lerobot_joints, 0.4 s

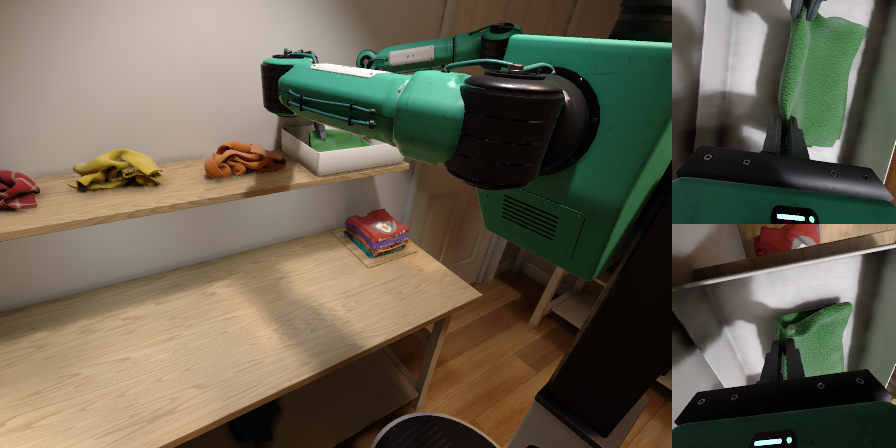R joints 102 14 -116 57 -61 74 -50, 761 -98 458, -1 11 -99, -100 6 2, 7. L joints 89 12 -88 50 104 -81 -58, 771 43 455, -4 -30 -95, -100 8 2, 9. Torso joints 884. Base. Camera -134 636 757, 69 -52 -51, -57 -82 7
{"right_j1.pos": 102.3, "right_j2.pos": 13.9, "right_j3.pos": -116.3, "right_j4.pos": 56.6, "right_j5.pos": -61.1, "right_j6.pos": 74.3, "right_j7.pos": -50.4, "right_grip.pos": 7, "left_j1.pos": 88.8, "left_j2.pos": 12.1, "left_j3.pos": -88.4, "left_j4.pos": 49.5, "left_j5.pos": 103.7, "left_j6.pos": -81.4, "left_j7.pos": -58.0, "left_grip.pos": 8, "t1.pos": 884.5, "forward.pos": 0.0, "left.pos": 0.0, "turn_left.pos": 0.0}

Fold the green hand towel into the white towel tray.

{"right_j1.pos": 102.5, "right_j2.pos": 11.6, "right_j3.pos": -113.5, "right_j4.pos": 49.4, "right_j5.pos": -54.2, "right_j6.pos": 88.7, "right_j7.pos": -53.0, "right_grip.pos": 4, "left_j1.pos": 90.8, "left_j2.pos": 8.5, "left_j3.pos": -86.1, "left_j4.pos": 41.8, "left_j5.pos": 109.0, "left_j6.pos": -95.0, "left_j7.pos": -57.5, "left_grip.pos": 4, "t1.pos": 884.5, "forward.pos": 0.1, "left.pos": 0.0, "turn_left.pos": 0.0}
